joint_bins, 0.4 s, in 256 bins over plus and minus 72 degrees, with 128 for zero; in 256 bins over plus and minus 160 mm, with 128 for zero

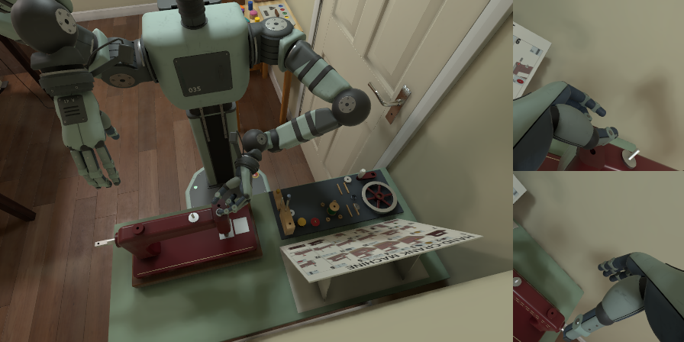R joints 161 38 65 111 78 -24 -21, 437 -185 478, 0 0 -100, 100 0 0, 81, tips 13 -10 103, 18 89 104, 3 90 105, -11 90 102. L joints 88 28 46 129 -67 57 -43, 469 -31 262, 37 -91 -17, -92 -38 4, 11, tips 13 -23 105, 13 -56 105, 5 -37 61, -8 -34 55. Torso joints 781. Base. Camera 750 -7 849, -52 13 -85, 24 97 0

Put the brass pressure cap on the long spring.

128 128 128 128 128 128 128 255 128 128 128 128 128 128 128 128 128 128 128 128 129 128 128 129 128 128 128 36 128 129 128 128 126 128 128 129 130 128 128 128 128 128 128 128
